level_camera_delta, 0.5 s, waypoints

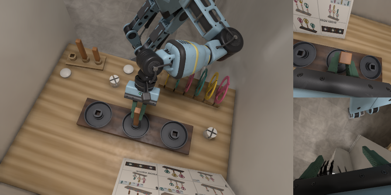R -290 435 1153, 0 100 0, 41 0 -91, 110. L 9 654 199, -16 80 -58, -97 -1 26, 19. Base. Camera 834, 6 92 38, 100 -7 0

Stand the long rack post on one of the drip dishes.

R500500500 L501507500501500499481 B500500500
